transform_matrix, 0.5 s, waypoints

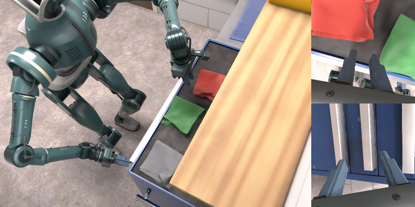R 410 -258 96, 87 31 -39, 36 15 92, 54. L 579 52 474, 18 2 -98, 8 -100 -1, 22. Base. Camera 886 -516 1417, -34 38 -86, 86 49 -12
right matrix: -0.341 0.361 0.868 0.410 0.940 0.151 0.306 -0.258 -0.021 0.920 -0.390 0.096; gripper: 0.054
left matrix: 0.980 0.084 0.183 0.579 0.082 -0.996 0.021 0.052 0.184 -0.005 -0.983 0.474; gripper: 0.022
base: 0.000 0.000 0.000

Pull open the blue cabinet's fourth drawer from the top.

right matrix: -0.339 -0.006 0.941 0.477 0.941 0.016 0.339 -0.233 -0.017 1.000 0.001 0.062
left matrix: 0.980 0.084 0.183 0.579 0.082 -0.996 0.021 0.052 0.184 -0.006 -0.983 0.474
